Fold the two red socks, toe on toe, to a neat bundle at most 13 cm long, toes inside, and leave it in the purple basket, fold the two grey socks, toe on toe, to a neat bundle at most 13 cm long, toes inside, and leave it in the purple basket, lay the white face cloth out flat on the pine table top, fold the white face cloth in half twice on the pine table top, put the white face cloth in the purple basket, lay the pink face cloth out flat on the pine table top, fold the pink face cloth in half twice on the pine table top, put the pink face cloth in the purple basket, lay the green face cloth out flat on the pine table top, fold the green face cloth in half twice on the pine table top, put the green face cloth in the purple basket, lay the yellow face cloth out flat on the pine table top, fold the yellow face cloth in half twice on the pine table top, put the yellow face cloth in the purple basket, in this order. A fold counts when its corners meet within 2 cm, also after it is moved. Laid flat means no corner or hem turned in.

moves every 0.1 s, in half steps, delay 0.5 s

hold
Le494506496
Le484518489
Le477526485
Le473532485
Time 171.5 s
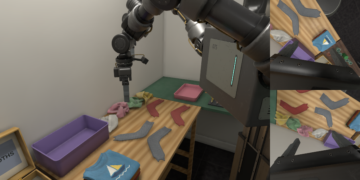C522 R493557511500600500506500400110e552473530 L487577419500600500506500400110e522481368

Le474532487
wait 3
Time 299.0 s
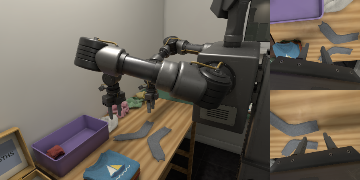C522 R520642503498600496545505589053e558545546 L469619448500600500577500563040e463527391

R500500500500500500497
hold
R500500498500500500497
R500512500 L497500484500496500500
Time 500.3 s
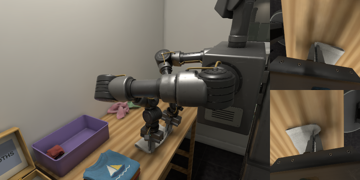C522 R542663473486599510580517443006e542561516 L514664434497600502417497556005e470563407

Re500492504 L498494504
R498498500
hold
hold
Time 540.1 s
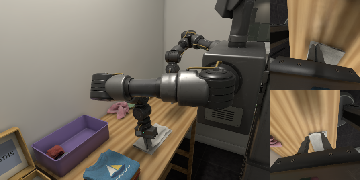C522 R549631506488598483583500445039e591537563 L512662433515598489419519555004e468560401

L500502500
L500504500500500500510
L500502498500500500504
L502500496500500500509
L504498496
L506498496500500500506
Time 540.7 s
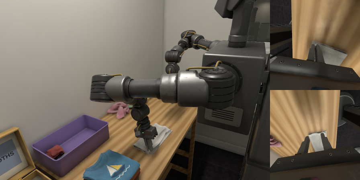C522 R549631507488598483583500445039e591537563 L513662432521597486420525555004e468561401

L506498496
L504498496
L502498498
hold
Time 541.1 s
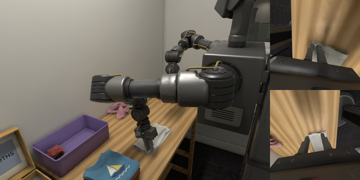C522 R549631507488598483583500445039e591537563 L513662432521597486420525555014e468562401

hold
hold
R504498508 L500476500506506506506
R507498516498500500500 L500452502512516510508
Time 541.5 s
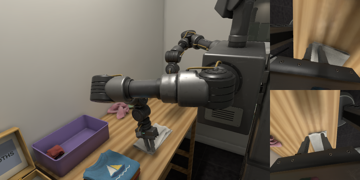C522 R549631507488598483583500445039e591537563 L514662431521597486420525555020e467562401

R509498522496500502500 L502450510514526511500
R511500522 L505464518512532508505
R509500522496500504500 L507476526510536506500e511472528
R509500522 L509478530510536504503e511472534
R509500520496500502500 L509480534510536502500
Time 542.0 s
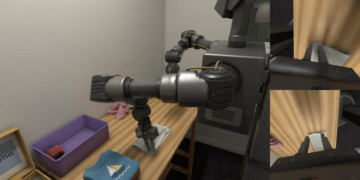C522 R549631507488598483583500445039e592537563 L514661431519597487421523556020e467561401

R509500520496500502500 L513480540510536504500
R509500520 L512484542510536504500
R509500520498500502500 L514484545510536504504
R509500518496500504500 L514486545510536504500
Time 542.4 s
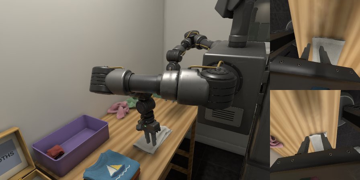C522 R551630511487597480583500445039e599538565 L515653434511599493433513573030e468553404

R509500518 L516486545512536504503
R507500516496500502500 L516488545512536504500
R507500516498500502500e522496503 L516492545510536502500
R505500514498500502500 L520498545508538502500
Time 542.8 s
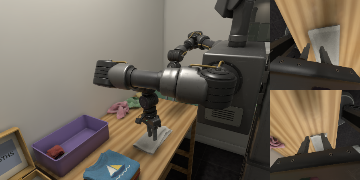C522 R553630515486596478583500445039e606540568 L517649442507600497452506588033e471549410

R505500514 L524504545504538502500
R506502512498500502500 L528510549502538502500e538500551
R506502512 L530512551500538502500e542502554
R506502512 L532514553500538502500
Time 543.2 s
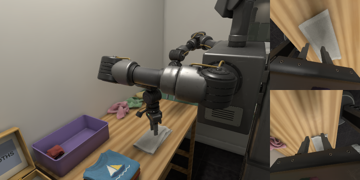C522 R554630519484596475583500445039e612541569 L520646451504600503475498597040e475547416

R504502510498500500500 L532514553502538502503
R504502510 L530516551502538502500
R504502510498502502500 L530516551502538502500
R506502508 L528514547502538502500
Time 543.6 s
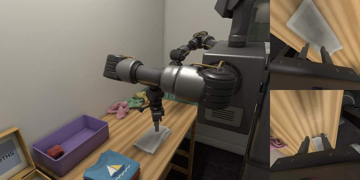C522 R556631522483595474583500445039e616541570 L524647460504600505501495600040e480547424

R506502508 L526514543502538502500
R504502506 L521512537502538502500
R502502504498500500500 L517508529502534502500
R500500502 L509504516500522502500
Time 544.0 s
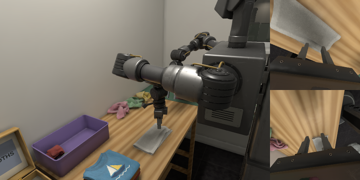C522 R556631524483595473583500445039e619542570 L531650470504600504527495596043e488549434

hold
hold
L500500498502500500500
hold
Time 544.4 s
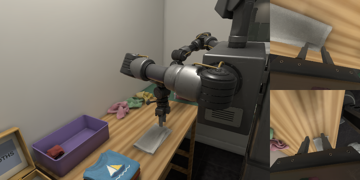C522 R557632526481594473583500444039e621542570 L536653479504600504551495586043e496550441

hold
hold
L502510506494500504500e514526512
L504522510488498510500e533540523
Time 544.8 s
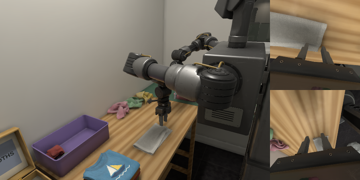C522 R558632526481594472583500444039e622543570 L537653481503600503559495580043e498550443

L508532512484498511500e553540536
L508536510484498511500e559534538
L506532508490500508500e541528524
L502528502e518532509
